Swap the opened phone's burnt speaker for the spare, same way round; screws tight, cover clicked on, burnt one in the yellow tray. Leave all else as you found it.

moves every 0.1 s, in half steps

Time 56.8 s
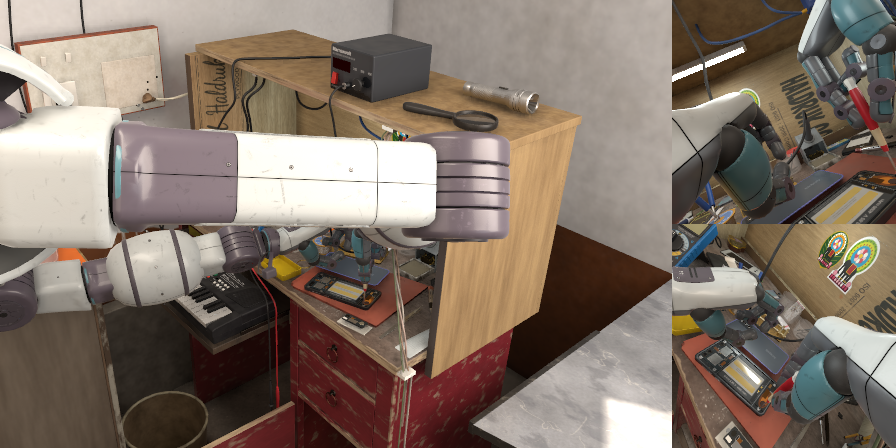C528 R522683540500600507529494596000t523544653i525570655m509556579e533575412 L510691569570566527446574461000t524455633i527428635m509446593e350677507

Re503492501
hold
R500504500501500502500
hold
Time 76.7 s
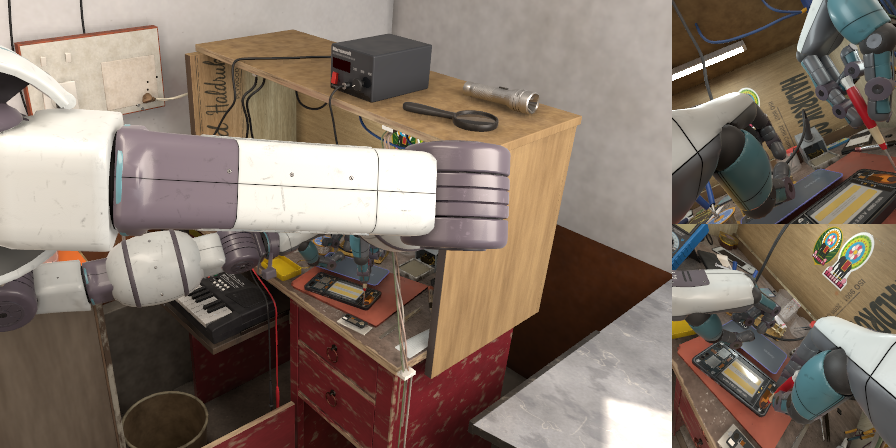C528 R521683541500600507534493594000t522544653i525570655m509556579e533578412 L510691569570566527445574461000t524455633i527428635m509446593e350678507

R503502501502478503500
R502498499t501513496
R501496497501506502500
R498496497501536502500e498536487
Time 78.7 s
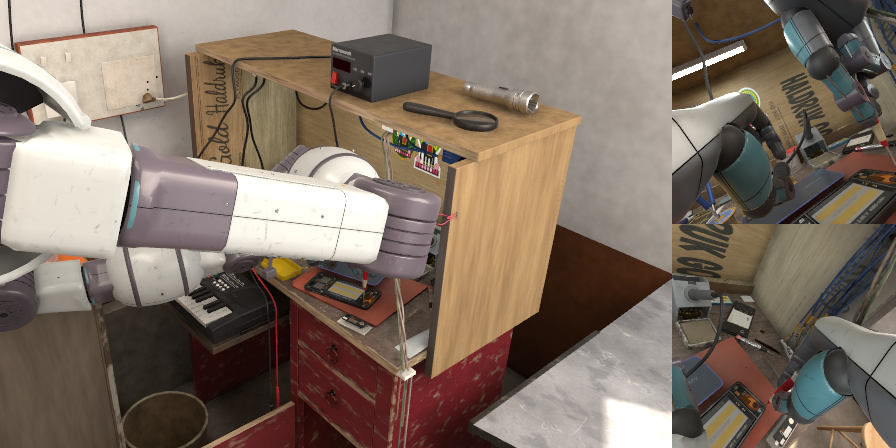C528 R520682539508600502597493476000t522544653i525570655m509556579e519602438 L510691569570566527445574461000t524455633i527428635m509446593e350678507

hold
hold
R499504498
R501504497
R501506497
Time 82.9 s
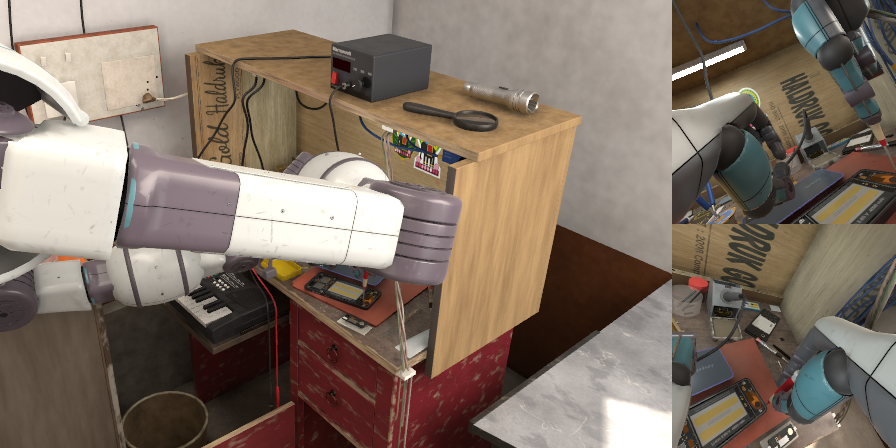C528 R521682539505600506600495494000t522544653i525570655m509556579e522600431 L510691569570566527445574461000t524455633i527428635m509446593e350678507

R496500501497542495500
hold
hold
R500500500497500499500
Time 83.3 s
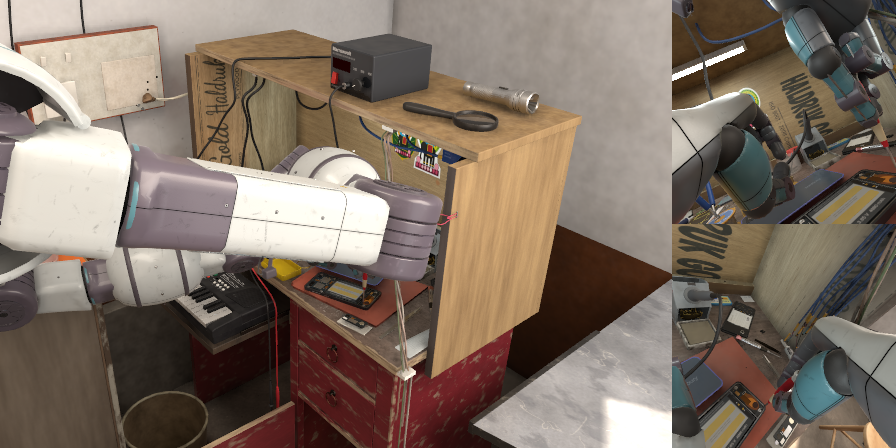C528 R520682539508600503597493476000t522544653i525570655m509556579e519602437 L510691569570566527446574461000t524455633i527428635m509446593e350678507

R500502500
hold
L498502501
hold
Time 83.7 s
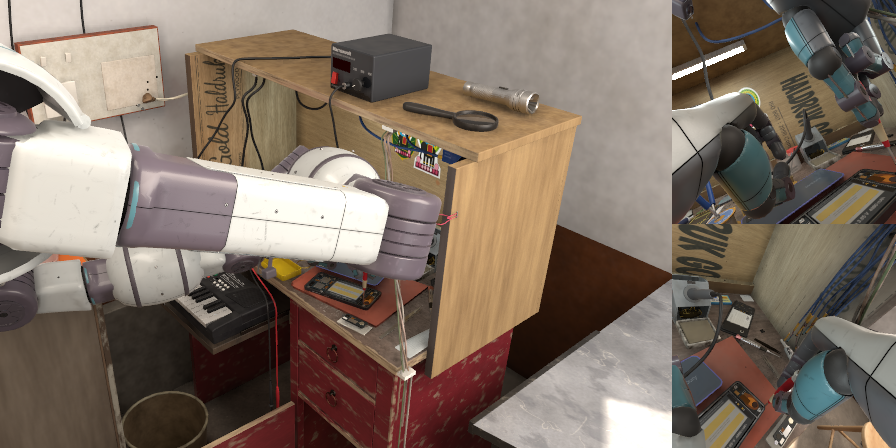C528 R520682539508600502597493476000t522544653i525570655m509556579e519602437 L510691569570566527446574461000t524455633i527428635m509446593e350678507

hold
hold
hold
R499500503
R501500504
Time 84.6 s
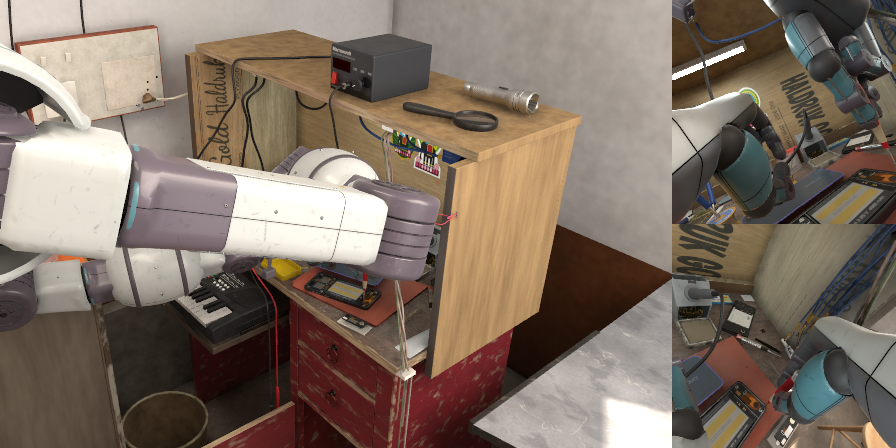C528 R520683539508600502597493476000t522544653i525570655m509556579e518603438 L509692569570566527445574461000t524455633i527428635m509446593e350678507

R500502500
hold
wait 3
L502500499
hold
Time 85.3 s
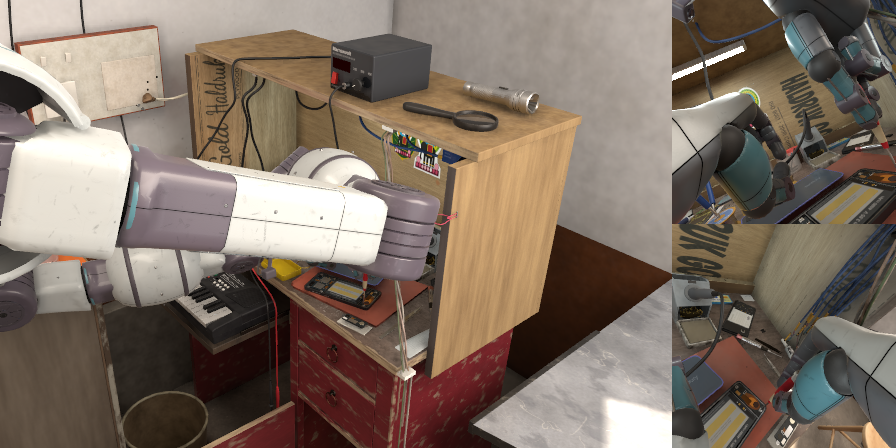C528 R520683539508600502597493476000t522544653i525570655m509556579e518603438 L510692569570566527446574461000t524455633i527428635m509446593e350678507

hold
hold
R500502500500476500500
R502502499500450500500e529474457
R503502498500426500500 L500498500
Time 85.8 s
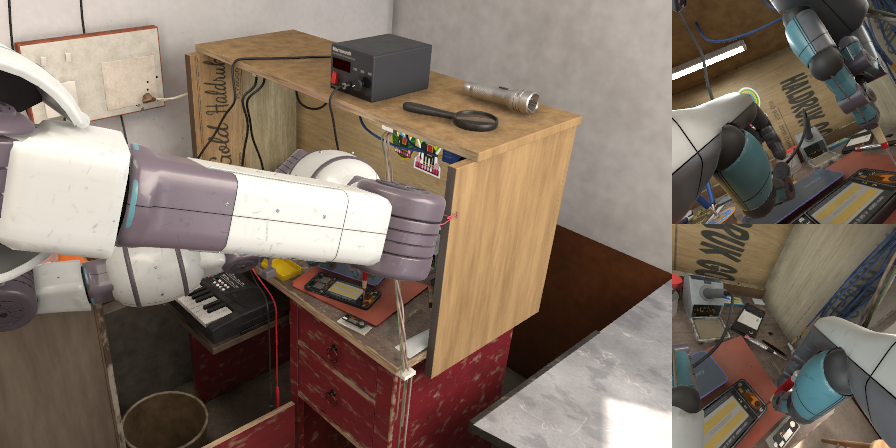C528 R520683540508600503599493486000t522544653i525570655m509556579e521601434 L510692569570566527446574461000t524455633i527428635m509446593e350678507

R504504499501410502500e547456417
R504504499501402502500
R504504499502400503500e539454410
R504504499502402503500
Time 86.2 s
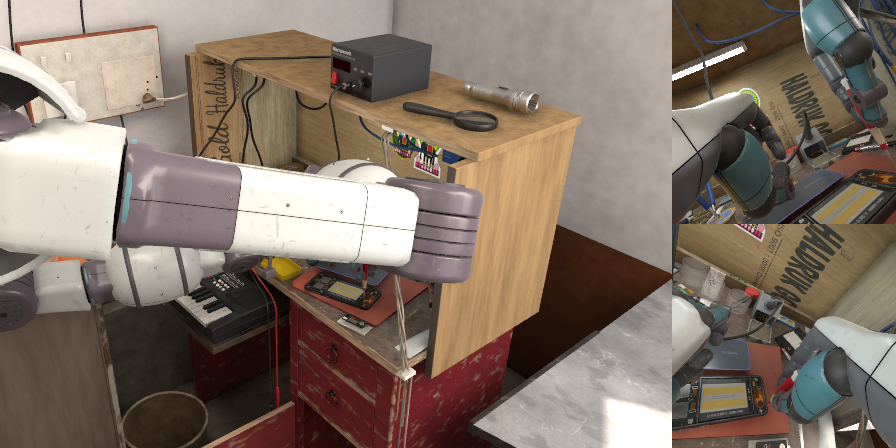C528 R521683540506600506588492546000t521544653i525570655m509556579e529592418 L510691569570566527445574461000t524455633i527428635m509446593e350678507

R506504498502402503500e525446436
R504506499501404504500
R507504500501412504500e513422494
R506502501502444503500
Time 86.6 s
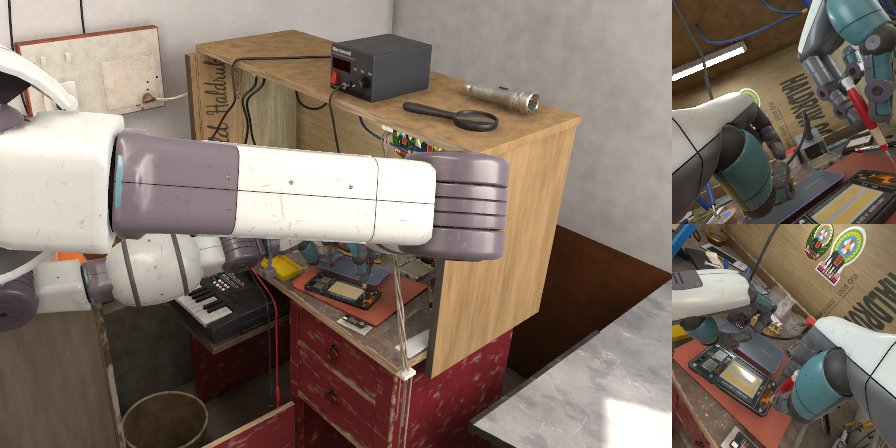C528 R521683541499600507534494594000t521544653i525570655m509556579e533579411 L509691569570566527445574461000t524455633i527428635m509446593e350678507

R506500501
R500498500
R502494499501506502500
R499494498500536500500e498536487
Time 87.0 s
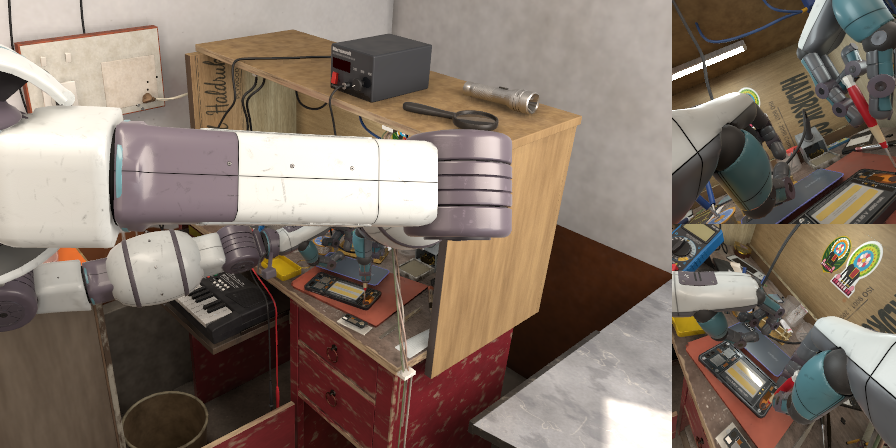C528 R521682541498600508525493597000t521544653i525570655m509556579e533576411 L510691569570566527445574461000t524455633i527428635m509446593e350678507

R496496498500568500500
R495498496500594500500e485576514
R498496497501606497500e477564546
R496498501499610496500e469556577
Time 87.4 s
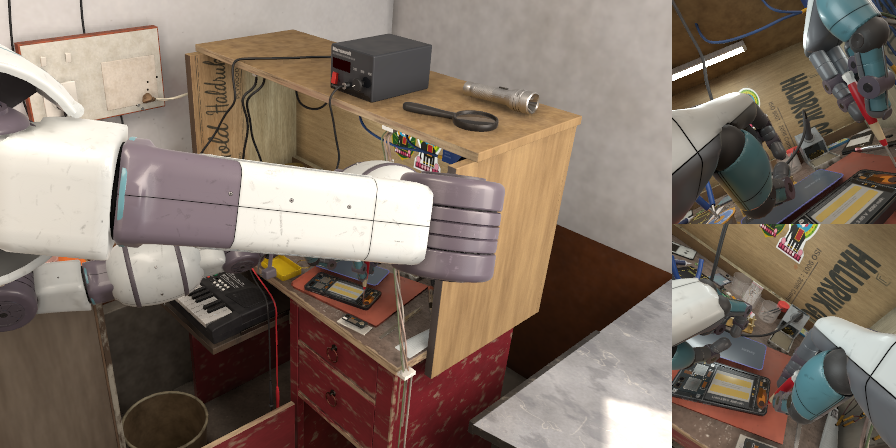C528 R521681540501600508575494566000t521544653i525570655m509556579e531589413 L510691569570566527446574461000t524455633i527428635m509446593e350678507

R494502502499612496500e461554597
R494502502498612497500
R496500501498612497500e442552609
R496502501495586496500
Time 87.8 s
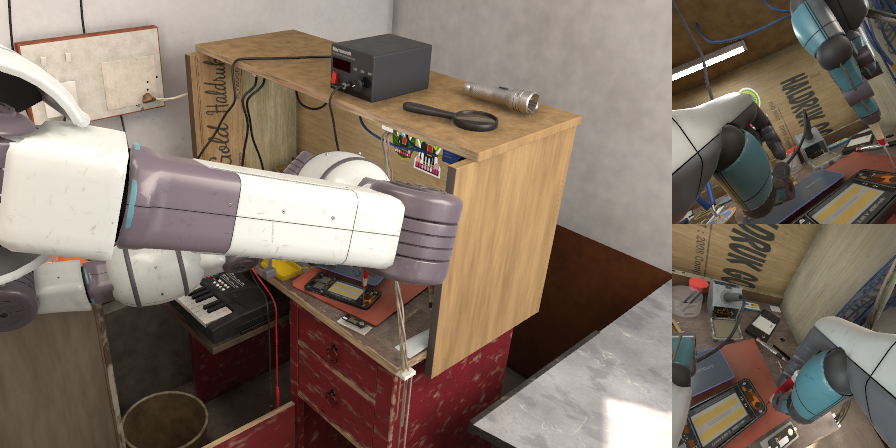C528 R521682539506600506600495494000t521544653i525570655m509556579e522600431 L510691569570566527446574461000t524455633i527428635m509446593e350678507

R496502501495544496500
hold
hold
hold
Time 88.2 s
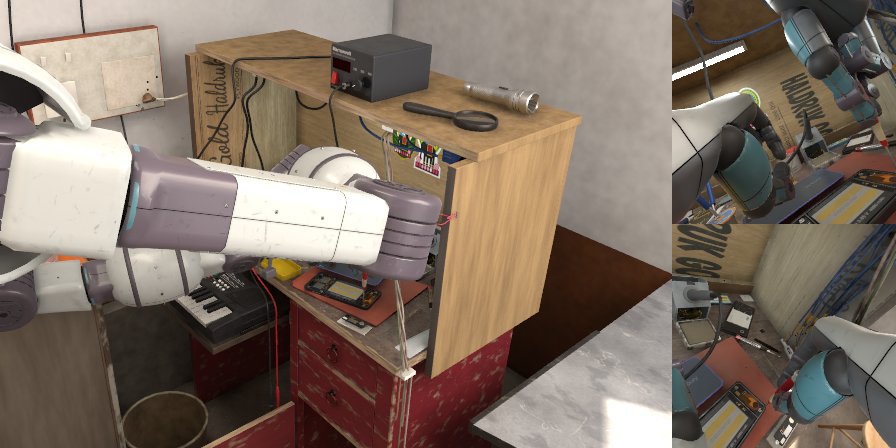C528 R520682539508600503597493475000t521544653i525570655m509556579e519603437 L510691569570566527446574461000t524455633i527428635m509446593e350678507

hold
hold
hold
L500502500
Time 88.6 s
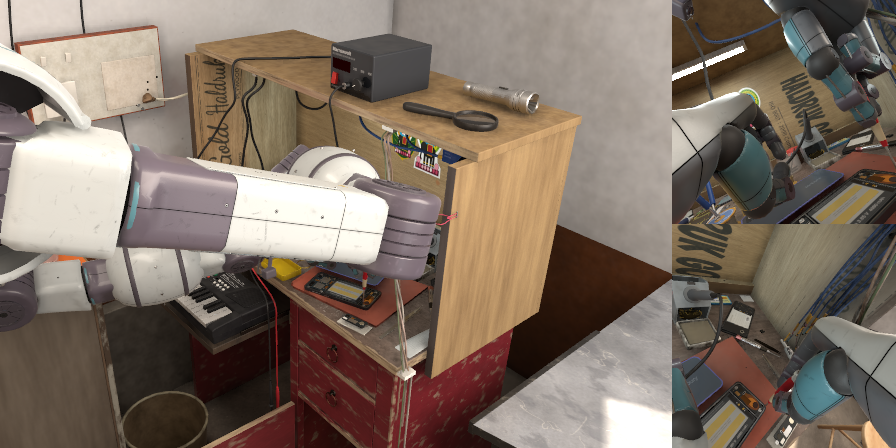C528 R520682539508600503597493475000t521544653i525570655m509556579e519602438 L510691569570566527445574461000t524455633i527428635m509446593e350678507

hold
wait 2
R502500499
R502502499
R502504499
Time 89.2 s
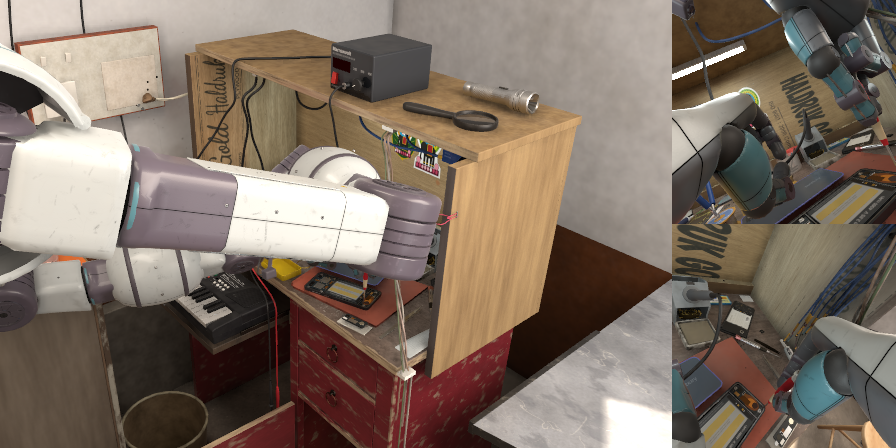C528 R520682539508600503597493475000t521544653i525570655m509556579e519602437 L510692569570566527446574461000t524455633i527428635m509446593e350678507

R500504500
R500504500
R500504500
R500504500
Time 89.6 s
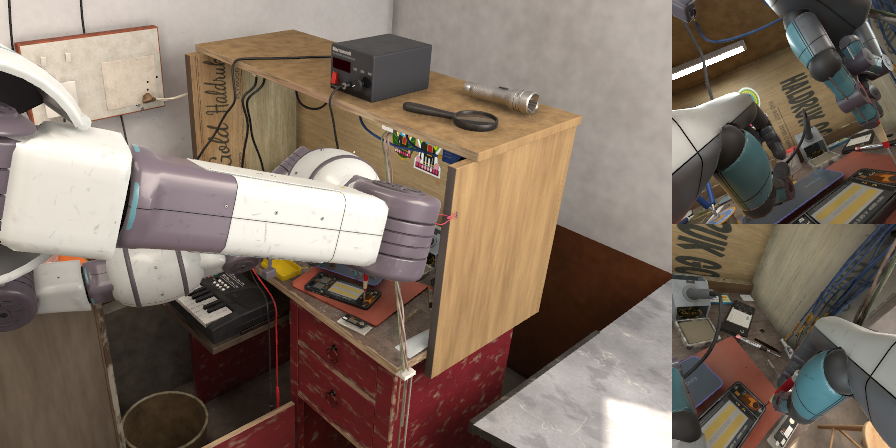C528 R521683539508600503597493475000t521544653i525570655m509556579e519603437 L510692569570566527446574461000t524455633i527428635m509446593e350678507

Rt503513496
hold
hold
R500502500500476500500
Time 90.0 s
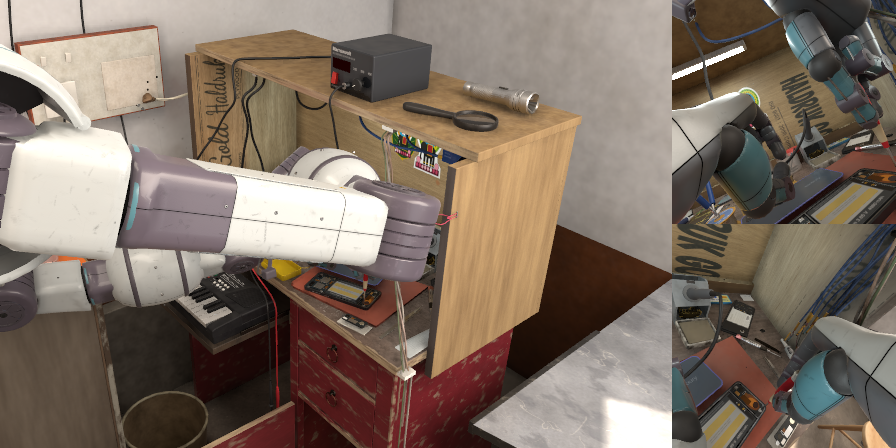C528 R521683539508600503597493475000t522544653i525570655m509556579e519603437 L510692569570566527445574461000t524455633i527428635m509446593e350678507

R501504502500448500500e529474457
R503504498500424500500
R503504498501410502500e545456416
R505504497501404502500
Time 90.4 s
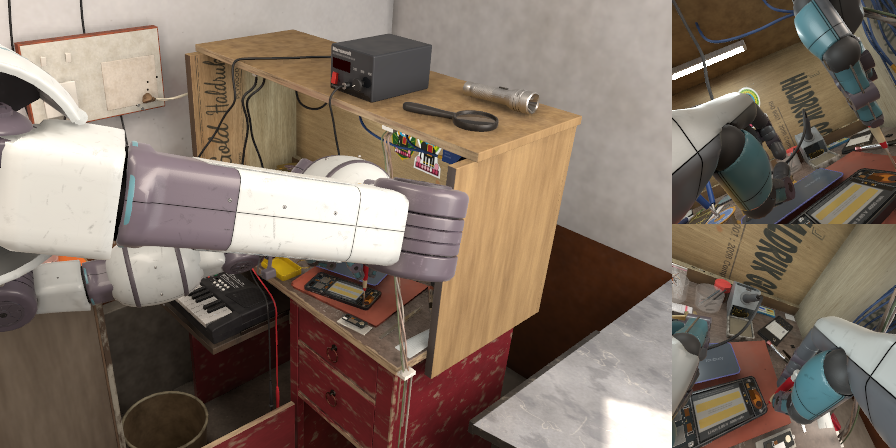C528 R521683540506600506595492530000t522544653i525570655m509556579e525596426 L509691569570566527446574461000t524455633i527428635m509446593e350678507

R504504499501402502500e538454411
R504504499502400503500
R504504499501400504500e527446435
R504506499501404504500e519434464
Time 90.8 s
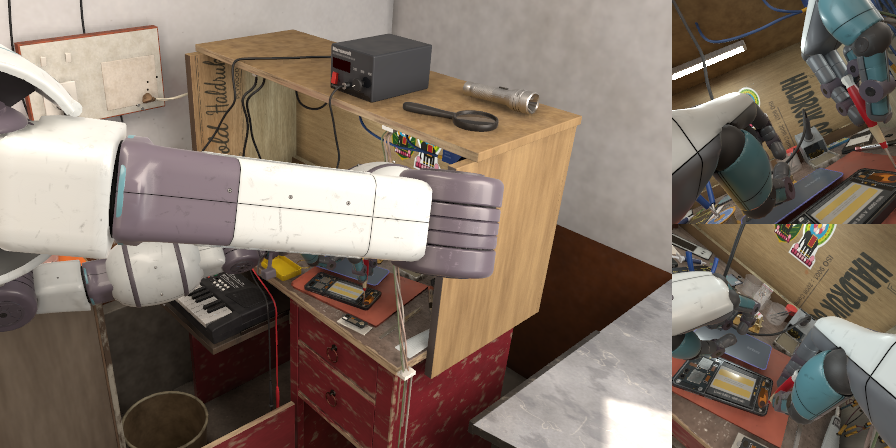C528 R521682540501600507554493584000t522544653i525570655m509556579e532587412 L509692569570566527445574461000t524455633i527428635m509446593e350678507

R506504501502414503500
R506502501502444503500
R504500499
R500498500
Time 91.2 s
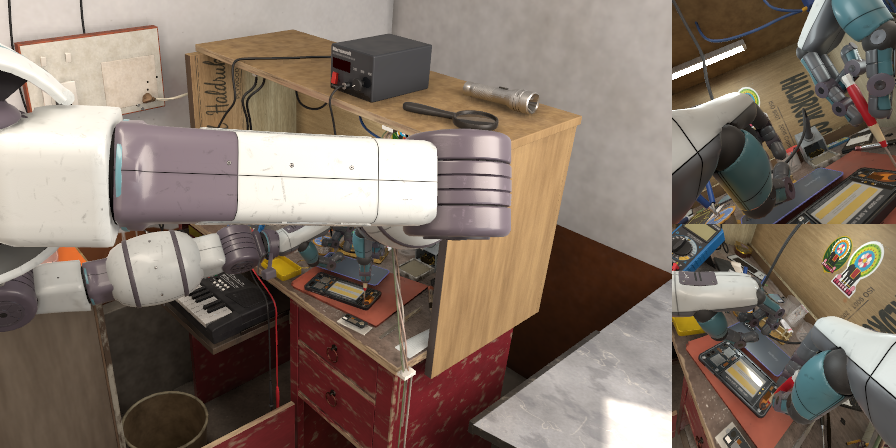C528 R521682541498600508524493597000t522544653i525570655m509556579e533575412 L509692569570566527445574461000t524455633i527428635m509446593e350678507

R499494498501506502500
R498494497501536502500e500538486
R498496497500570500500
R498500497502594499500e485576514
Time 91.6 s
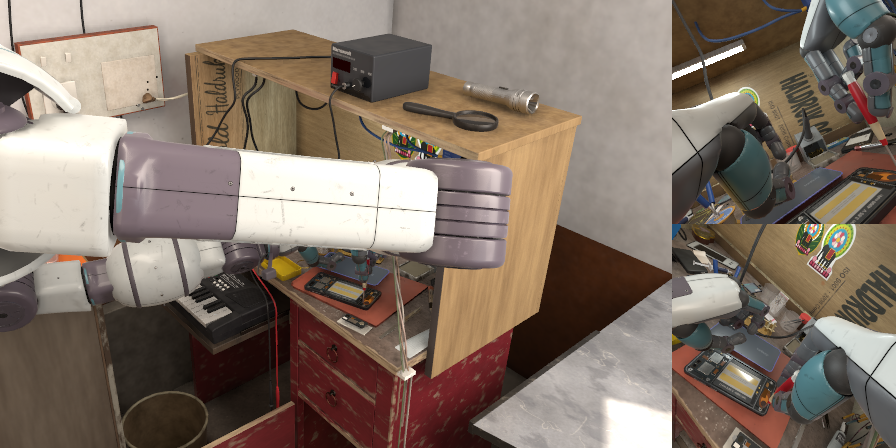C528 R521682540499600508554494584000t522544653i525570655m509556579e533582409 L510692569570566527445574461000t524455633i527428635m509446593e350678507

R497496499501604497500
R496496501499610496500e468556576
R493502500498612497500e459554598
R496500501499612496500
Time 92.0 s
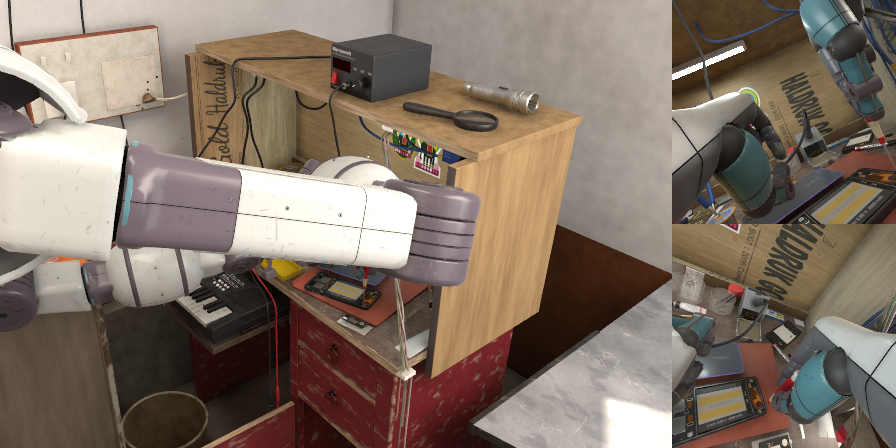C528 R521681539504600508597494523000t522544653i525570655m509556579e528594421 L510692569570566527446574461000t524455633i527428635m509446593e350678507

R496502501498612497500e442552609
R494506499495586496500
R497500502495544496500
hold
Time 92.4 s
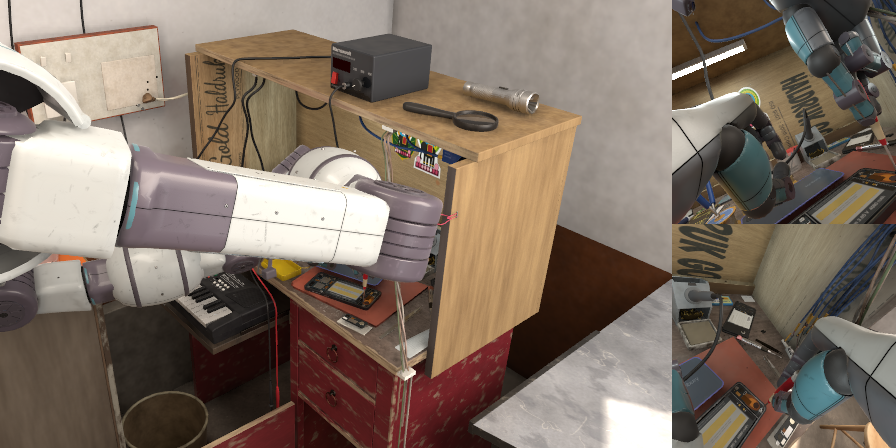C528 R521682539508600504597494475000t522544653i525570655m509556579e519603436 L510692569570566527446574461000t524455633i527428635m509446593e350678507

hold
R499502498
hold
hold
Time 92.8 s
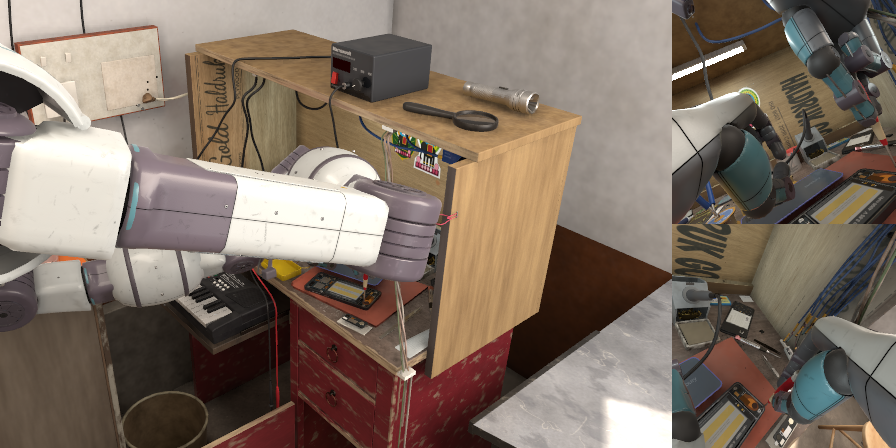C528 R520682539508600503597493475000t522544653i525570655m509556579e519603437 L510692569570566527445574461000t524455633i527428635m509446593e350678507

hold
hold
hold
R499502498
hold
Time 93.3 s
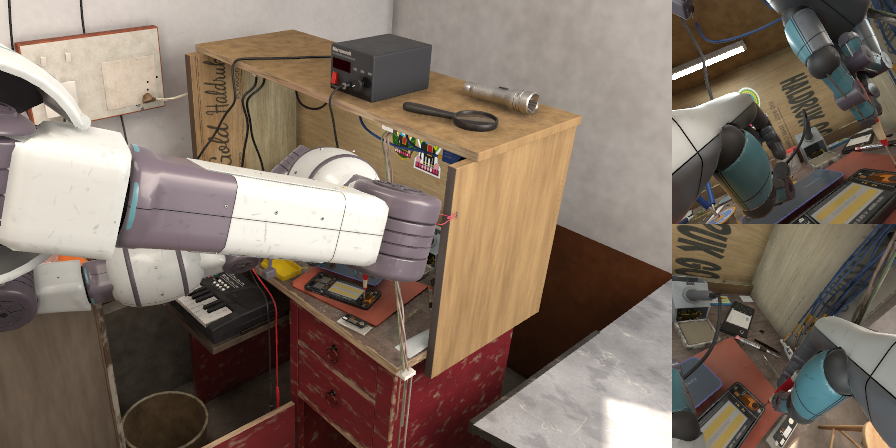C528 R520682539508600503597493475000t522544653i525570655m509556579e519603437 L510692569570566527445574461000t524455633i527428635m509446593e350678507

R499504498
R499504498
R499506498
hold
R500504500
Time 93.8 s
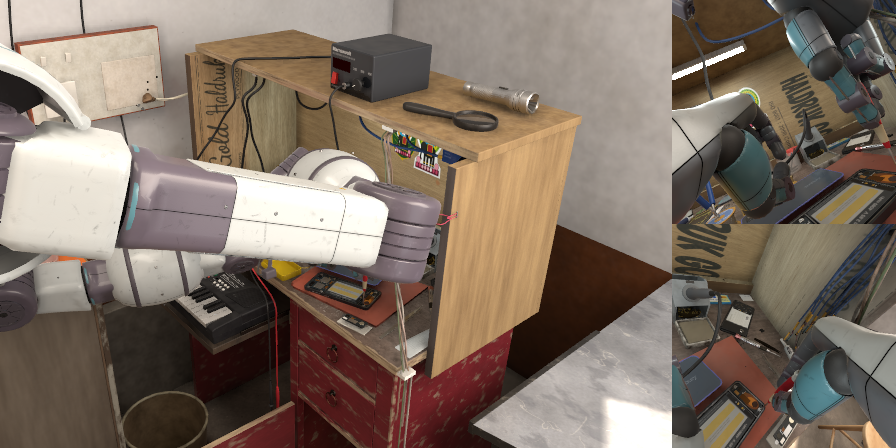C528 R520683539508600503597493475000t522544653i525570655m509556579e519603437 L510692569570566527445574461000t524455633i527428635m509446593e350678507

hold
hold
R500504500500476500500
R503504501500448500500t501513496e531472456
R505504497500424500500
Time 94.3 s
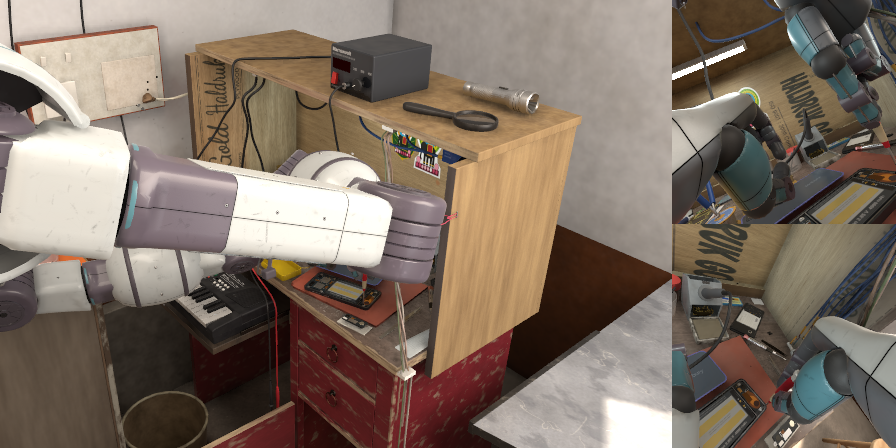C528 R520683539508600504599492486000t522544653i525570655m509556579e521601433 L509692569570566527446574461000t524455633i527428635m509446593e350678507

R505504497501410502500e547456417
R504504499499402503500
R504504499499402503500e538454411
R506504501502402503500 L501500502
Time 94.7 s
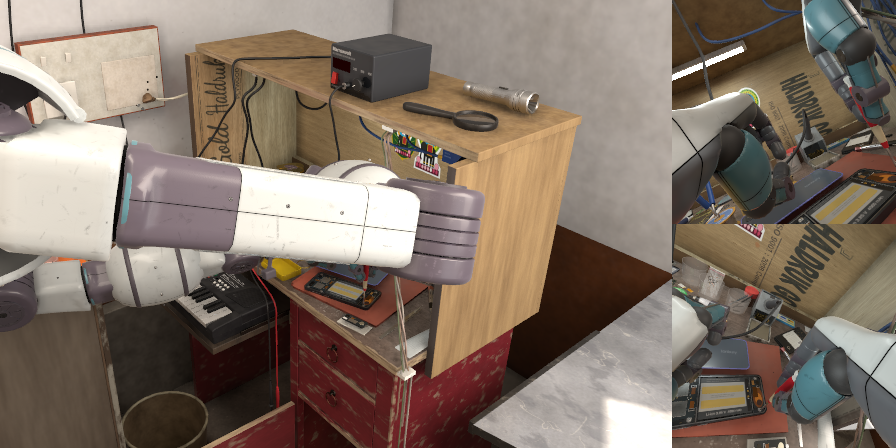C528 R521683539505600506588493546000t522544653i525570655m509556579e529592418 L510692569570566527445574461000t524455633i527428635m509446593e350678507

R506504501502402503500e525446436
R504506499501404504500
R506506501501412504500e514420496
R506504501502444503500
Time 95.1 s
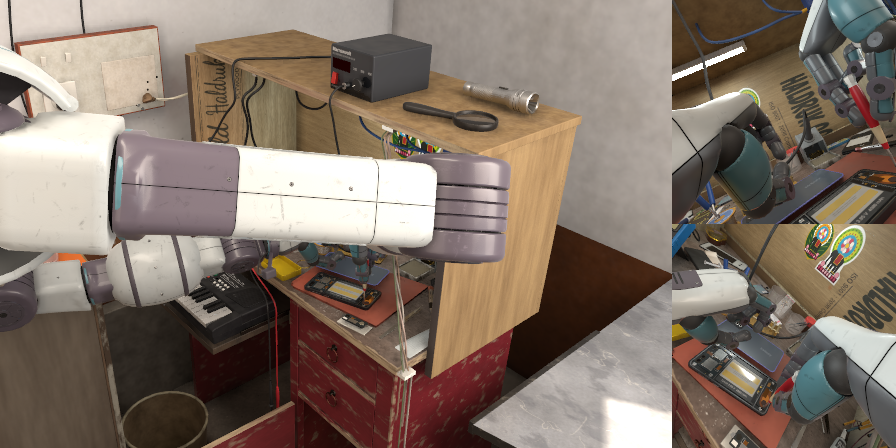C528 R521682540499600507534494594000t522544653i525570655m509556579e533579411 L510691569570566527446574461000t524455633i527428635m509446593e350678507

R506500501
R502498499502496503500
R501496497501504502500
R498496497500536500500e497538485
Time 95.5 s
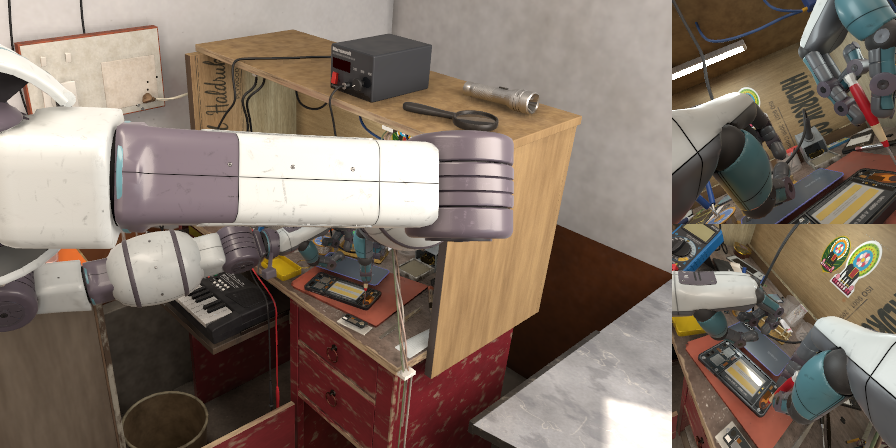C528 R522682540497600508526493596000t522544653i525570655m509556579e534576411 L510692569570566527445574461000t524455633i527428635m509446593e350678507

R493496497500570500500
R493498497502594499500e484576513
R496496498501604497500
R496496501499610496500e469556577
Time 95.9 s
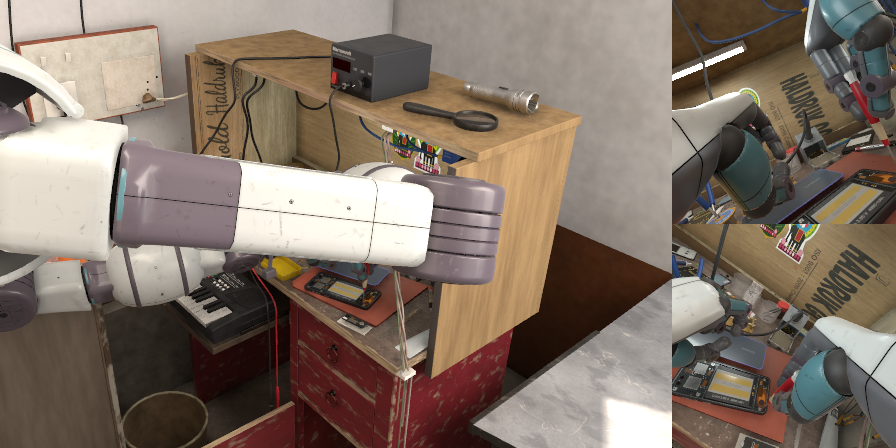C528 R521681539501600509575493566000t522544653i525570655m509556579e531589412 L510691569570566527446574461000t524455633i527428635m509446593e350678507

R494502502498612497500e461554597
R494502502498612497500e451552608
R496502501498612497500
R494502499497586495500e451540586
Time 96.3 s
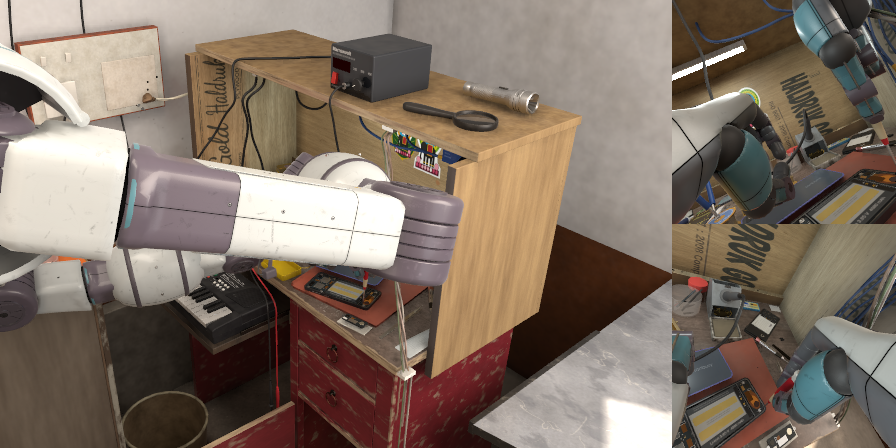C528 R521682539506600506600495494000t522544653i525570655m509556579e523600430 L510691569570566527446574461000t524455633i527428635m509446593e350678507

R494502499495544496500
R498498501
hold
hold
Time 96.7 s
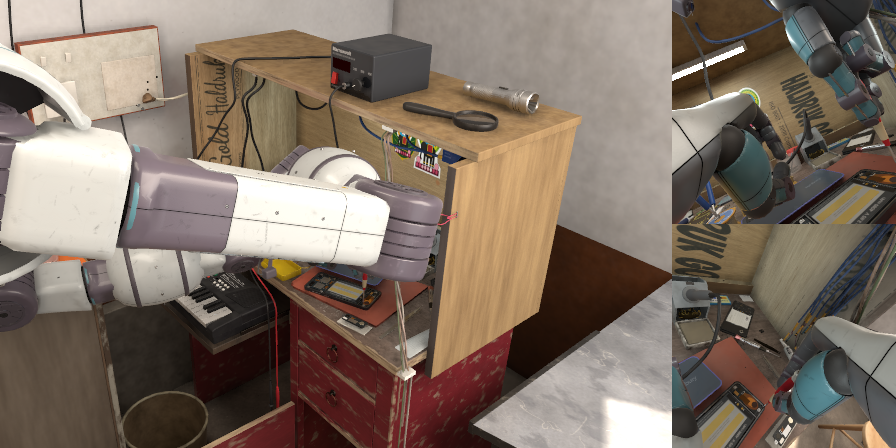C528 R520682539508600503597493475000t522544653i525570655m509556579e519603437 L510691569570566527446574461000t524455633i527428635m509446593e350678507

hold
hold
R503498501
hold
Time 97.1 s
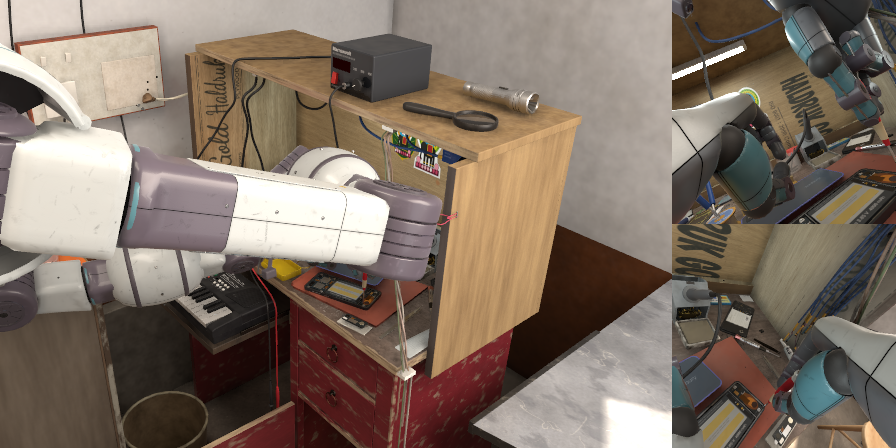C528 R520682539508600503597493475000t522544653i525570655m509556579e519603437 L510692569570566527446574461000t524455633i527428635m509446593e350678507

hold
hold
R499502503
R498502504
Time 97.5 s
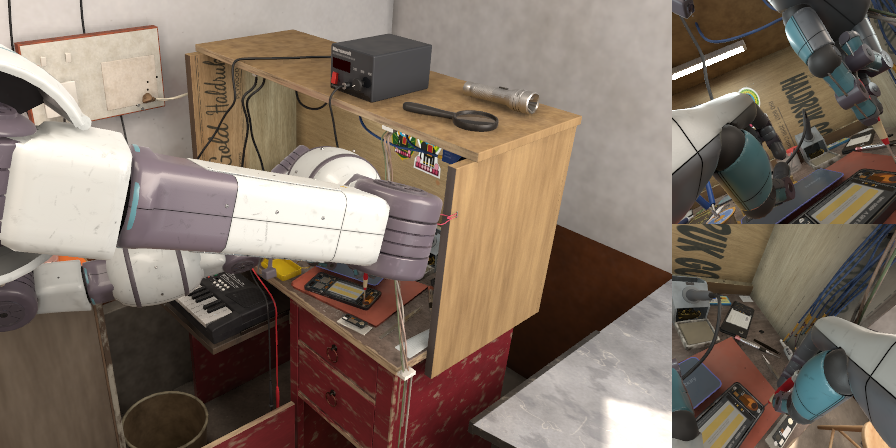C528 R520682539508600503597493475000t522544653i525570655m509556579e519602437 L510691569570566527445574461000t524455633i527428635m509446593e350678507

hold
R498502501
hold
R500504500
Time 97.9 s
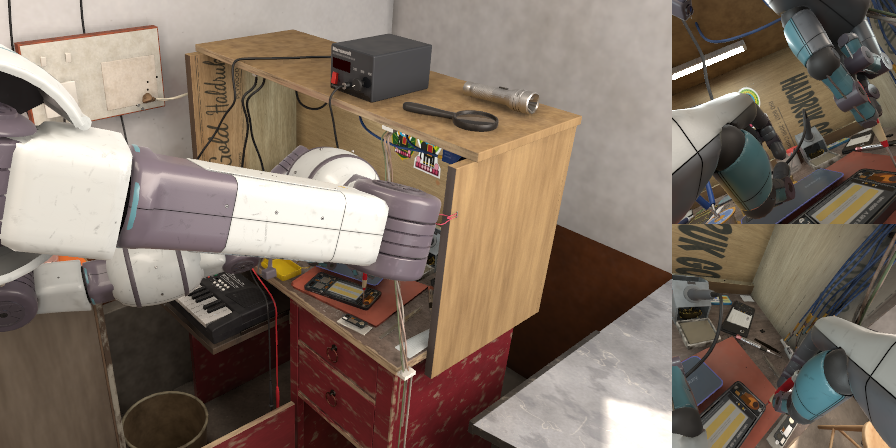C528 R520682539508600503597493475000t522544653i525570655m509556579e519603437 L510692569570566527445574461000t524455633i527428635m509446593e350678507

R500504500
R500506500
hold
hold
hold
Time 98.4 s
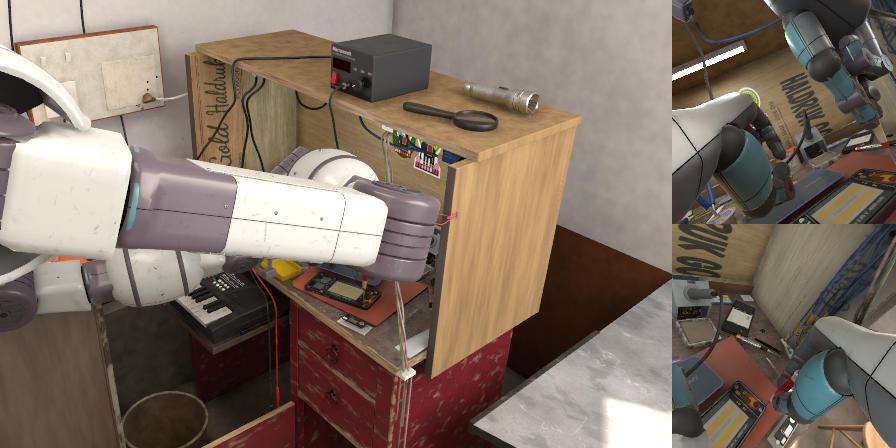C528 R520683539508600503597493475000t522544653i525570655m509556579e519603438 L510691569570566527445574461000t524455633i527428635m509446593e350678507

R500502500500476500500
R500504500500448500500
R503504498500424500500e541462431
R503504498501410502500
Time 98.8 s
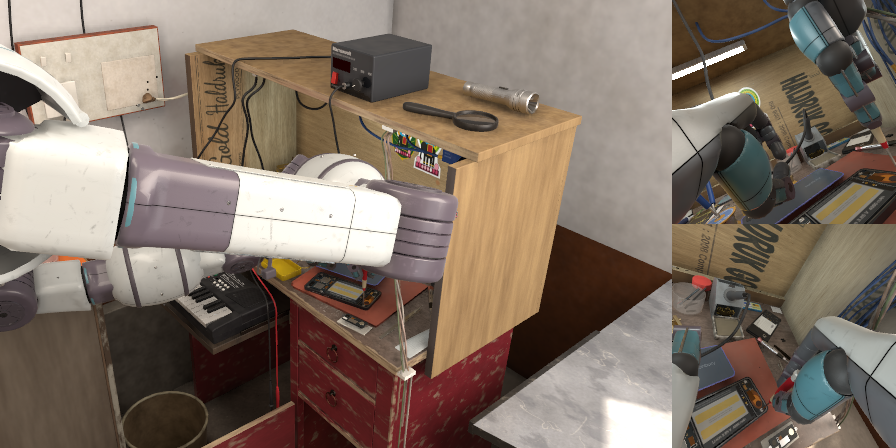C528 R520683540507600505599492514000t522544653i525570655m509556579e523599430 L510691569570566527446574461000t524455633i527428635m509446593e350678507

R505504497501404502500e544452410
R503504498499402503500
R504504499501400504500e533452419
R504504502502400503500e527448435
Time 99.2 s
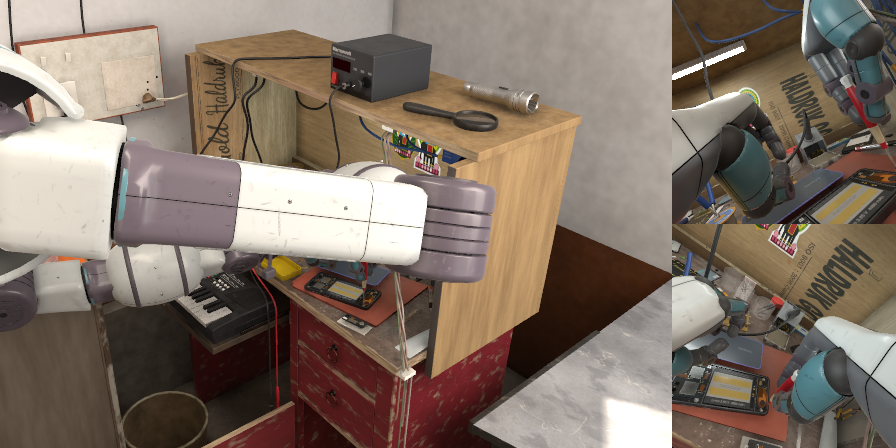C528 R521682540502600507568493573000t522544653i525570655m509556579e530589415 L509692569570566527445574461000t524455633i527428635m509446593e350678507

R506506501502404503500
R504504499501414504500e513424494
R504502499502446503500
R506500501502478503500
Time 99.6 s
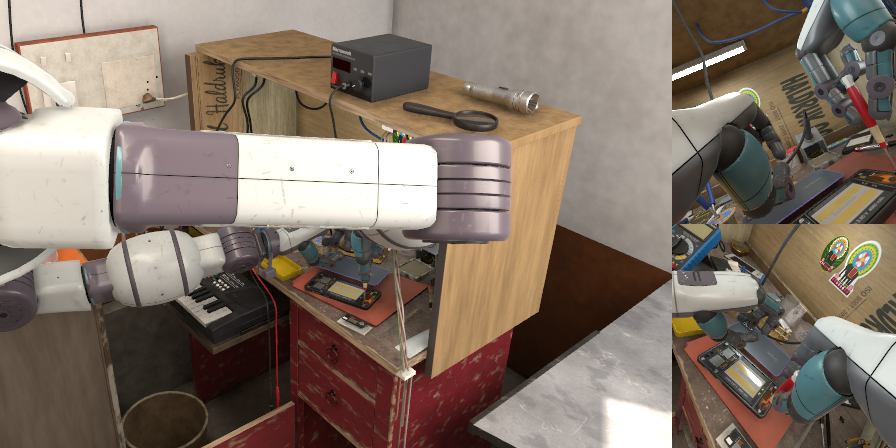C528 R521682541499600508527493596000t521544653i525570655m509556579e533576411 L510691569570566527446574461000t524455633i527428635m509446593e350678507

R502498499
R501494497501504502500
R498496497501536502500e499540484
R496498498500570500500
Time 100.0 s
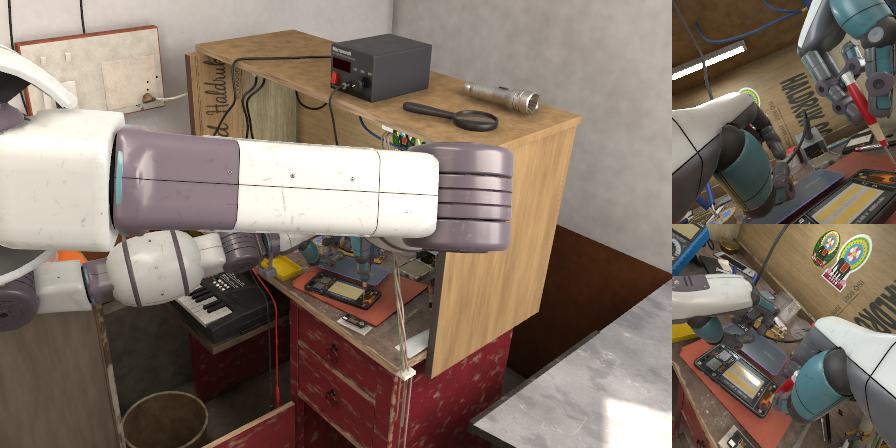C528 R521682540498600508533493594000t521544653i525570655m509556579e533578410 L510691569570566527446574461000t524455633i527428635m509446593e350678507

R496498498500594500500e485576514
R497494499501604497500
R497496499499610496500e468554576
R494502499498612497500
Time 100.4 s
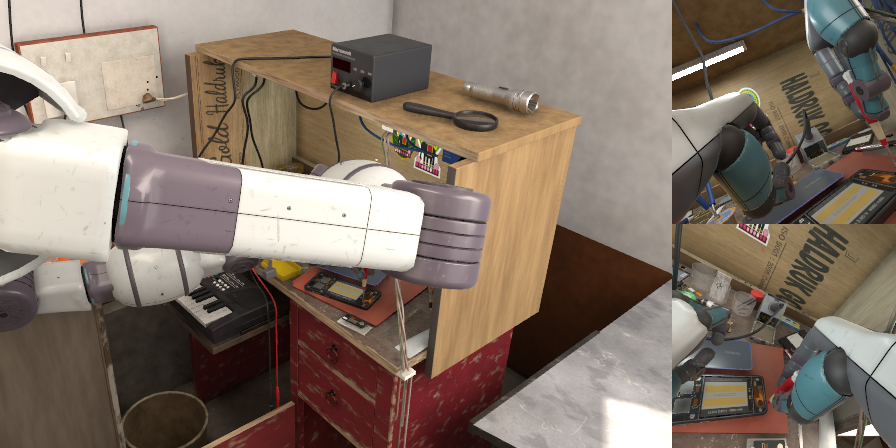C528 R521681539503600508591494542000t521544653i525570655m509556579e529592416 L510692569570566527445574461000t524455633i527428635m509446593e350678507

R496500501499612496500e451550608
R494504499497612495500
R494502502495586496500e451540589
R494502502496544498500
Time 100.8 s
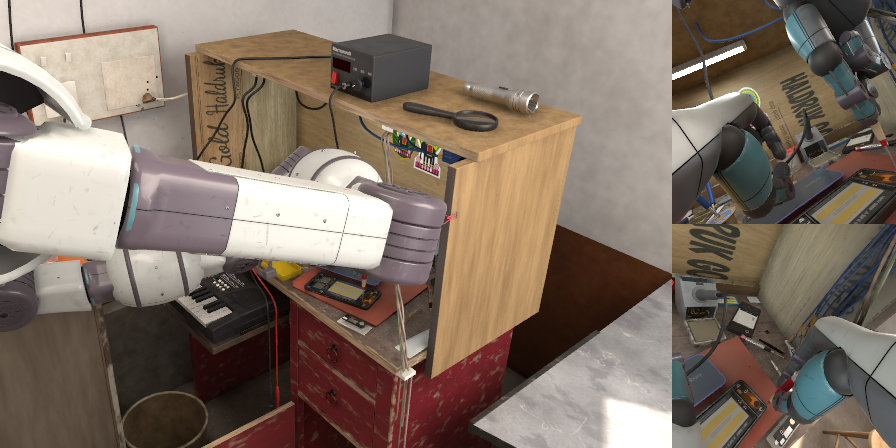C528 R520682539507600505598494481000t521544653i525570655m509556579e520603435 L510692569570566527446574461000t524455633i527428635m509446593e350678507

hold
hold
hold
R500500500
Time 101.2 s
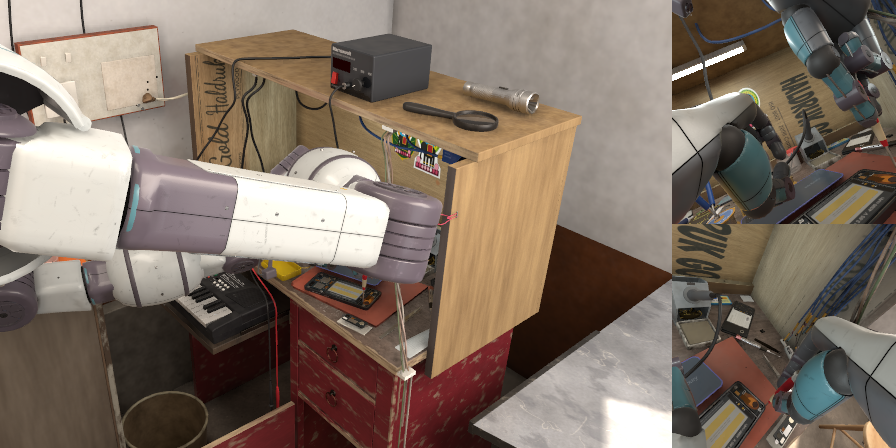C528 R520682539508600503597493475000t521544653i525570655m509556579e519603437 L510691569570566527445574461000t524455633i527428635m509446593e350678507

hold
R503500501
R504500499
hold
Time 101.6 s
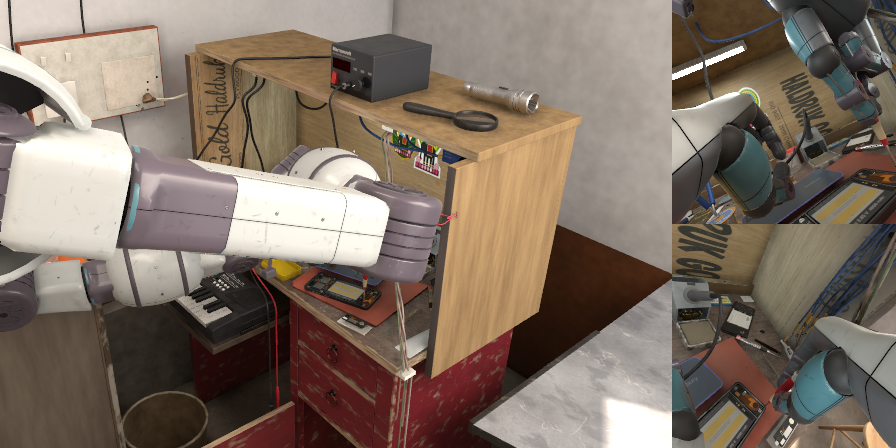C528 R520682539508600503597493476000t521544653i525570655m509556579e519603437 L510692569570566527445574461000t524455633i527428635m509446593e350678507

R502502499
hold
R500504500
R500504500
